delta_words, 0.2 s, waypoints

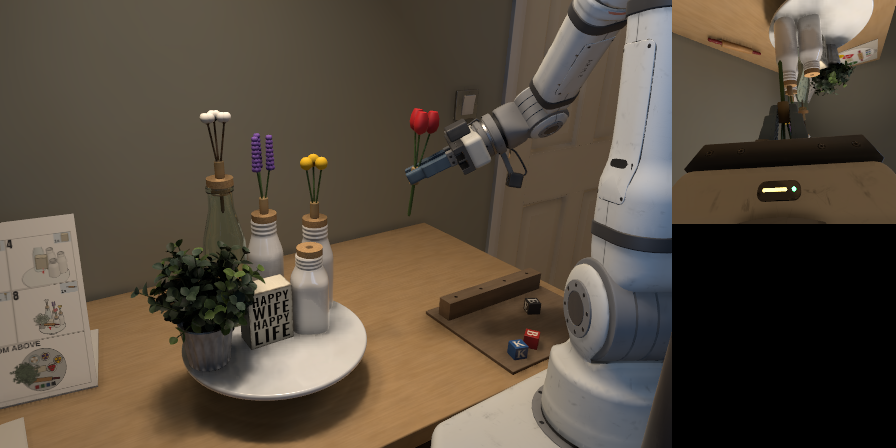R 132 253 872, -87 48 5, -6 0 -100, 15. Base. Camera 591, 0 37 93, 100 0 0

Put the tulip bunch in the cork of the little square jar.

R left 46 up 17 near 27 ccw 1 close 6 B500500500
